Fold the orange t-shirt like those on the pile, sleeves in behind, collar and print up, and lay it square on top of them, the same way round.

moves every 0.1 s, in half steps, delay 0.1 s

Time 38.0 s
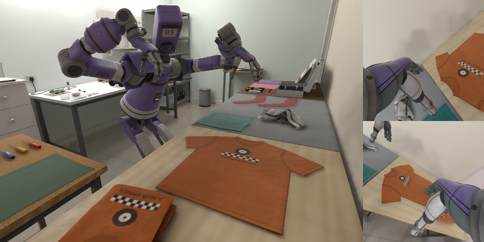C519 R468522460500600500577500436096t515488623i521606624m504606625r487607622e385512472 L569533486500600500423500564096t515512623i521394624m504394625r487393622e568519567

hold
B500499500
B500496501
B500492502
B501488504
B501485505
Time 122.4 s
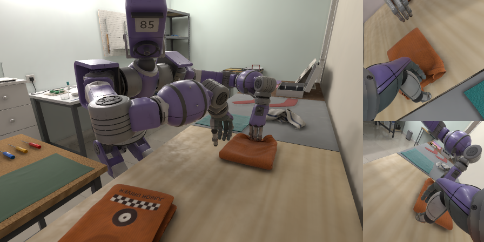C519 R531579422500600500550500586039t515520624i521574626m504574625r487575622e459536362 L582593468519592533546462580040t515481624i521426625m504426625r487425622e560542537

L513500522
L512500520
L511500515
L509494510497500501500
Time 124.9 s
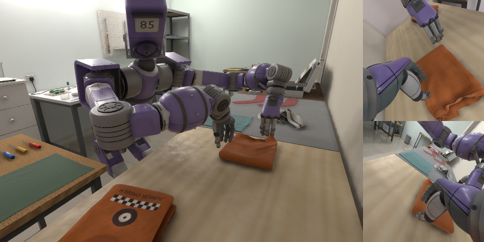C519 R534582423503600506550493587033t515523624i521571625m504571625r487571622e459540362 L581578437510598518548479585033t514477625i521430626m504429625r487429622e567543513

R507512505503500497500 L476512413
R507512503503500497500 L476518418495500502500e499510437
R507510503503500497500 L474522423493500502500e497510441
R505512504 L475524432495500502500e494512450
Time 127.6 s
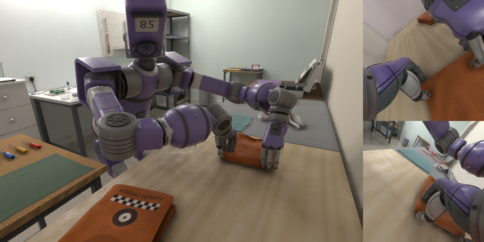C519 R537594426506599511550487586033t515523624i521571625m504571625r487571622e460548365 L572594408506599510549488586033t514477625i521430626m504429625r487429622e564552492

R500506500 L500506500
R502506501 L500506500
R502508501 L500508500
R499508502 L502508501
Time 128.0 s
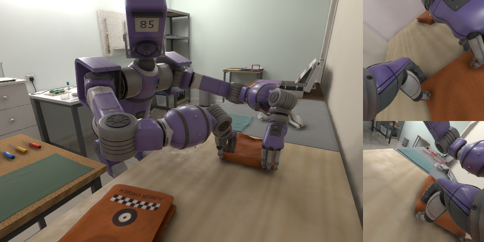C519 R538595426506599511550487586033t515523624i521571625m504571625r487571622e460549365 L572595408506599510549488586033t514477625i521430626m504429625r487429622e564552492

R499506502 L500508500
R500506500 L499506502t501500500
R500506500 L499506502
R500508500 L502506501
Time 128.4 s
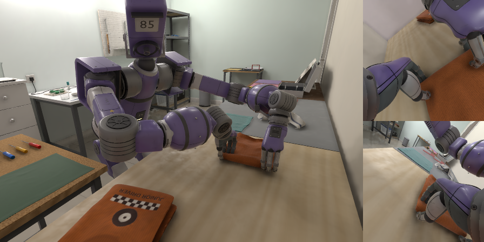C519 R538597427506599511550487586033t515523624i521571625m504571625r487571622e460550365 L572597408506599510549488586033t515477625i521430626m504429625r487429622e564553492

L502506501
R500504500 L500506500
R501504503
L500504500
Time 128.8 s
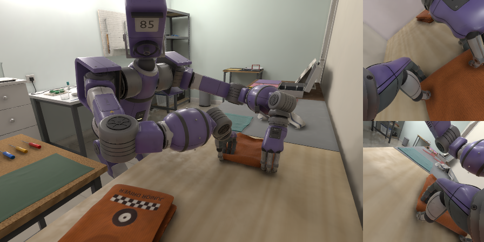C519 R538597427506599511550487586032t515523624i521571625m504571625r487571622e460550365 L573597408506599510549488586033t515477624i521430626m504429625r487429622e564553492

R500504500
hold
Rm499500501
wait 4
Rm500501500
Rm501501501 L500504500
R500504500
R500506500i501500501m500502501 L501506503
hold
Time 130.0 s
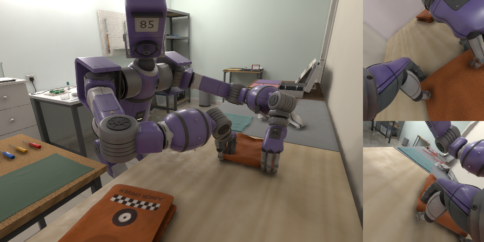C519 R538598427506599511550487586032t515523624i521571625m504570625r487571622e460550365 L573598408507599510549488586033t515477624i521430626m504429625r487429622e564553492

hold
L500506500t500501500
hold
Ri500501499
hold
Rm500502500
Rt500501500i500499500m500499500r500498500 Lt500499500i500503500m500502500r500502500
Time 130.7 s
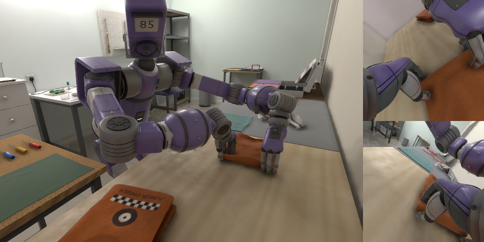C519 R538598427507599511550487586032t515523624i521571625m504570625r487571622e460550365 L573598408507599510549488586033t515477624i521430626m504429625r487429622e564553492

R502506501t500504500i500497500m500496500r500495500 L501504503t500496500i500506500m500505500r500506500
Ri500496500r500495500 Li500506500m500505500
R501506503t500504500i500496500m500496500r500494500 L503506503t500496500i500506500m500506500r500506500
R501506503t500504500i500496500m500496500r500494500 L503506503t500496500i500507500m500506500r500506500
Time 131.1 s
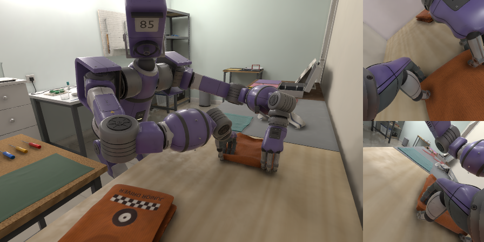C519 R538598427507599511550487586026t515527624i521568625m504567625r487566622e460550365 L573598409507599510549488586025t515475624i521436626m504435626r487435622e564553493

R501506503i500496500m500496500r500494500 L503506503t500496500i500507500m500506500r500506500
R502506501t500504500i500496500m500496500r500494500 L503506503t500495500i500508499m500506499r500506500
R502506501t500504500i500496500m500496500r500493499 L503506503t500494500i500508499m500506499r500506500
R502506501t500504500i500496500m500496500r500493499 L505506504t500494500i500508499m500506500r500506500
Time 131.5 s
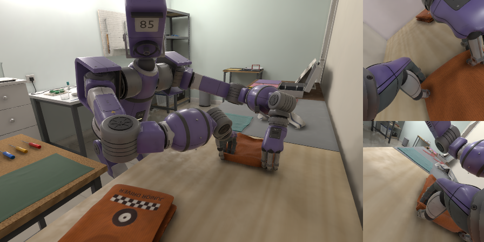C519 R538597428507599511549487586018t515530624i521564625m504563625r487560622e461550366 L573598409507599510549488586015t515472625i521443626m504442625r487443622e564553493

R502508501t500504500i500495500m500496500r500493499 L504506506t500498499i500507499m500505500r500506499
R502508501t500505500i500495500m500496500r501494500 Li500508499m500505500r500506499
R502506501t500506500i500494500m500496501r501494500 L503506503m500506500r500506500
Rt500508499i500494499m500496500r500493499 L505506504t500499500i500507498m500506500
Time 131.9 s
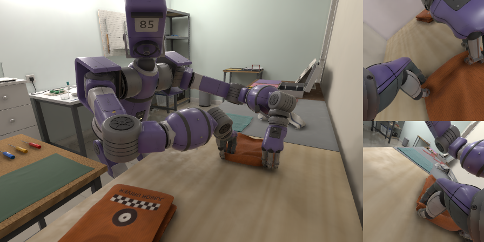C519 R539597429507599511549487586013t515531625i521560626m504559625r487554623e462550366 L573598410506599510549488586009t515472624i522448626m504448626r487451622e564553494

Rt500503499i500493499m500495500r500493499 Li499504498m500504499
Ri500493500m500494500 Lt501485497i498509497m501503498
Rt501503499i500498500m500494500 Lt502471490i498516493m501507495
R499508497t501509498i500495498m500498499r501498499 Lt504460482i497524488m501510493
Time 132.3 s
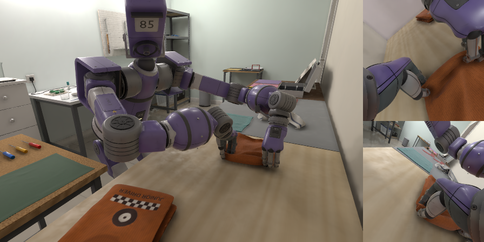C519 R539597429507599511549487586011t514530625i521556627m504555626r487550623e462550366 L574598410506599510549488586005t515470624i519451625m504451625r487453622e564553494

Rt503524493i499487495m501494497 Li499523488m501511494
Rt505537485i498479491m501490495 Lt505461482
Rt506542480i498477489m501488494 Lt505461482
Ri497478489r500497499 Lt505460482i497524488m503511495
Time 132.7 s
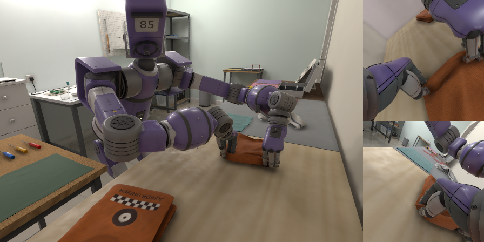C519 R539597429507599511549487586004t513535625i521553626m505555626r487551623e462550366 L574598410506599510549488586003t515469624i521451625m502452625r487453622e564553494

Rt507539480i498477489r501493496 Lm503512494
Rt507539480m500487494r501492496
R498502499 L501498503t504460481m501513493
R499490502497500503500t507540480 L503488503499502502500
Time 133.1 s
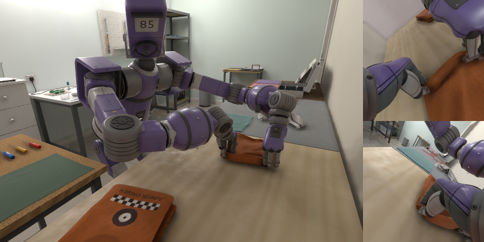C519 R539597429507599511549487586004t513535625i520553626m504555626r487549622e462550366 L574597410507599510549488586003t516469624i521451625m505451626r487453622e564553494

R500478504496500505500 L504476506497502503500
R502468507494502504500i499476488 L504466506495500502500
R502460507495502502500t507540479 L503460508495500502500
R502456507495500502500 L504454506497500503500
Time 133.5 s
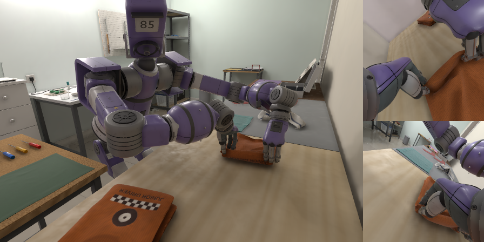C519 R539591430504600507550491586003t513535625i520552626m504554626r487548622e464546366 L574591411505600508550491586003t516469624i521451625m503451626r487453622e565551496

R503454508497500503500 L504452506497500503500
R503454508497500503500m501487494 L504454506497500503500
R502456507497500503500 L504456506497500503500
R502460505497500503500e512466503 L503458503497500503500
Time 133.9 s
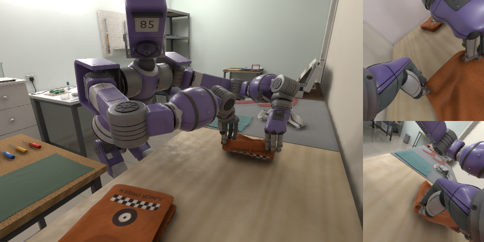C519 R540582431503600505550494586003t513535625i520552626m506554626r487548622e466541367 L575582413503600505550494586003t516469624i521451625m503451626r487453622e566549497

R501466503497500503500 L503464503497500501500
R501472503 L503472503497500501500
R501480503 L501480503
hold
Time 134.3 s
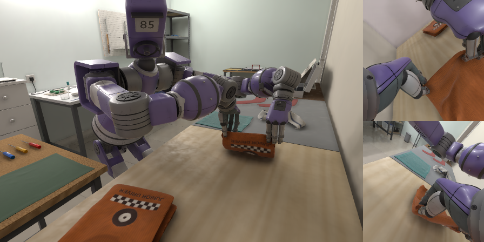C519 R540576432501600503550497586003t513535625i520552626m507554626r487548622e468535367 L575575413502600503550496586003t516469624i521451625m503451626r487453622e566546497

hold
hold
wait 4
R500486500497500501500 L501486498497500501500
R498472499 L499472497
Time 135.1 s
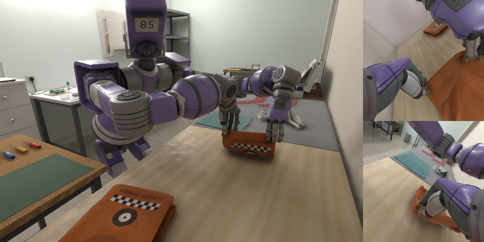C519 R540574432501600503550497586003t513535625i520552626m507554626r487548622e469534368 L575574413502600503550497586003t516469624i521451625m503451626r487453622e566546497

R498460499497500501500 L499460497497500503500
R497458497497500503500 L497458497497500503500
R496452494495500502500 L495452496495500502500e504478495
R494446493495500502500 L493448495495500502500e504474495
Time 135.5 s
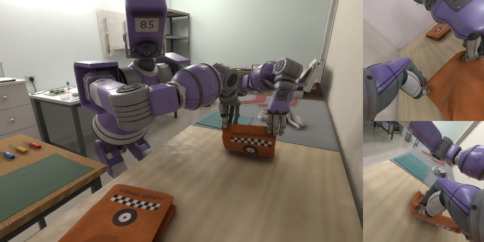C519 R539565431499600500550500587003t513535625i520552626m507553626r487548622e470529368 L574565412500600500550500586003t516469624i521451625m503451626r487453622e567542496

R492442493495500502500 L492444493497500503500e503474488
R490440492495500502500 L490440492496500505500e501474486
R491440490495500502500 L490440492494500504500
R489438489494500504500 L490440492495500502500
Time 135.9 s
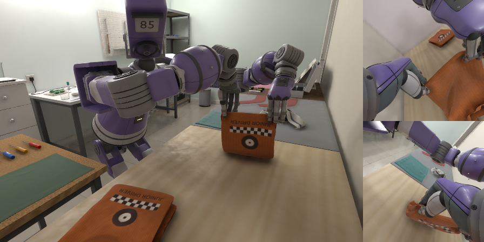C519 R538553429498600496550504587003t513535625i520552626m507553626r487548621e470521369 L573553411498600496550504586003t516469624i521451625m503451626r487453622e567537494

R487440489494500504500e498456506 L489440489495498502500e498486488
R485440488494498504500e493456506 L487440489494498504500e499476487
R482444486494498504500 L483444489494498504500e499472491
R482446486495498502500 L481446488494498504500
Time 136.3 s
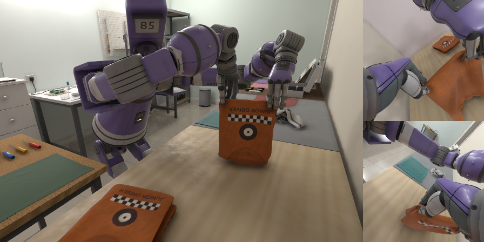C519 R534540426495600492549509587003t513535625i520552626m507553626r487548621e469512370 L570540408496600492549509587003t516468624i521451625m503451626r487453622e567532491

R482454486495498502500 L483456489495498502500m502514492
R482456486495498502500 L485456490495498502500
R483462489495498502500 L484462492495498502500
R487470490497498503500 L486470492
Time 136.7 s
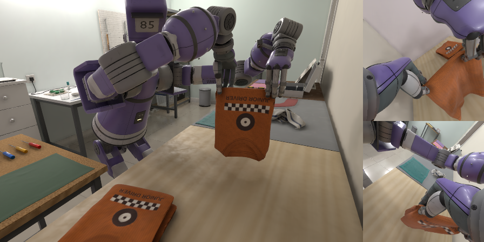C519 R531531423494599489547513587003t514534625i520552626m507553626r487548621e467508370 L566531406494599489547513587003t516468624i521451625m504451626r487453622e567528489

R491482494 L493482495497498501500
hold
hold
hold
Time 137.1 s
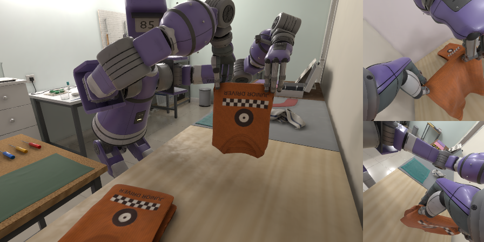C519 R530529423493599488547514587003t514534625i520552626m507553626r487547621e467507370 L565529405494599487547514587003t516468624i521451625m504451626r487453622e567527489

hold
hold
B500500492
B501500476
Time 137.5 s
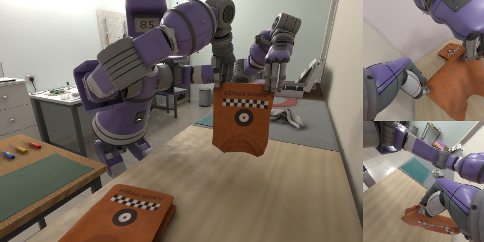C519 R529529422493599488547514587003t514534625i520552626m507553626r487547621e466507370 L565529405494599487547514587003t516468624i521451625m504451626r487453622e567527488

L498500499 B501499458
B502499444
B503498434
Lt504460481 B503499433
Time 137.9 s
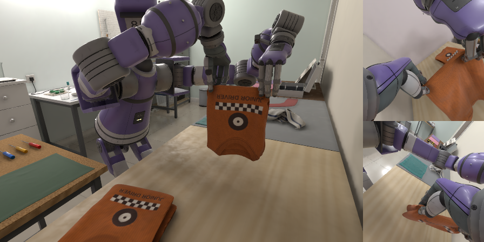C519 R521529411492599489558514581003t513534625i520552626m507553626r487547621e455507368 L554529389492599488557514581003t516468624i521450625m504451626r487453622e567527475

Rt507541479 B503499436
B502499446
B502499459
B501499476
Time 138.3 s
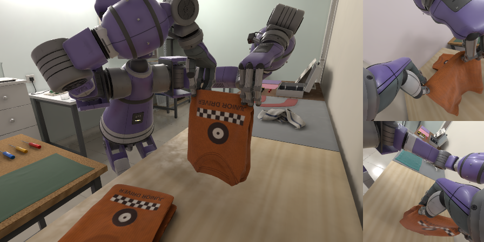C519 R508529397490599491571514569003t513534625i520552626m507553626r487547621e434507366 L537529370490599490571514569003t516468624i521450626m504451626r487453622e564527451

R500500500497500501500
hold
hold
hold
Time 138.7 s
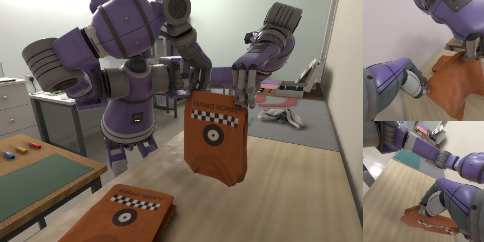C519 R506529395489599490572515567003t513534625i520552626m507553626r487547621e430506366 L534529368490599490572514568003t516468624i521450626m504451626r487453622e562527446

hold
hold
hold
hold
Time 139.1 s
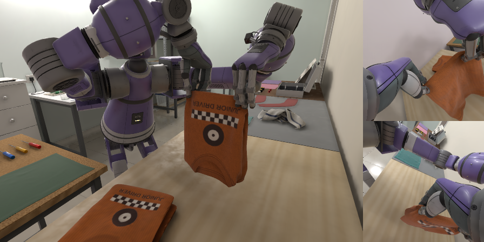C519 R506529395489599490572515567003t513534625i520552626m507553626r487547621e430506366 L534529367490599490572514568003t516468624i521450626m504451626r487453622e562527446

hold
hold
hold
hold
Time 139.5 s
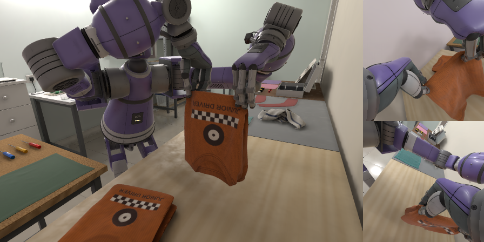C519 R506529395489599490572515567003t513534625i520552626m507553626r487547621e430506366 L534529367490599490572514568003t516468624i522450626m504451626r487453622e562527446

hold
hold
hold
hold
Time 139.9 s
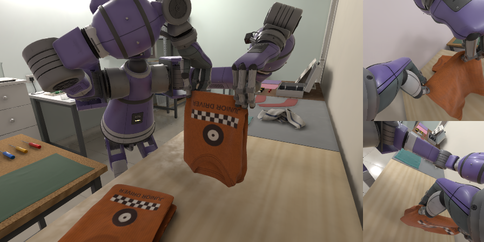C519 R506529395489599490572515567003t513534625i520552626m507553626r487547621e430506366 L534529367490599490572514568003t516468624i522450626m504451626r487453622e562527446

hold
hold
hold
hold
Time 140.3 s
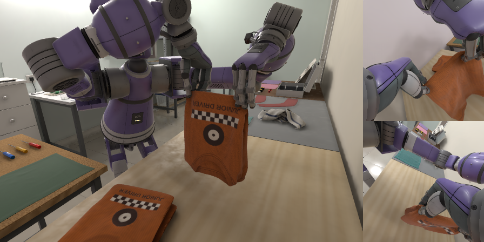C519 R506529395489599490572515567003t513534625i520552626m507553626r487547621e430506366 L534529367490599490572514568003t516468624i522450626m504451626r487453622e562527446

hold
hold
hold
hold
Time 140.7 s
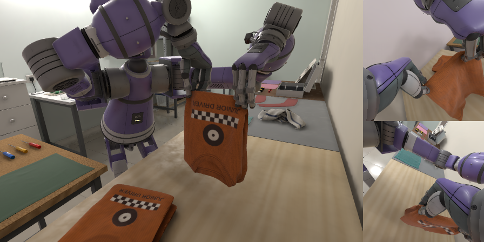C519 R506529395489599490572515567003t513534625i520552626m507553626r487547621e430506366 L534529367490599490572514568003t516468624i522450626m504451626r487453622e562527446

hold
hold
R485498494499498502500 L489498496499498502500
R471498486497496501500 L477498493497496501500
R462496481497494501500 L468496489497494503500
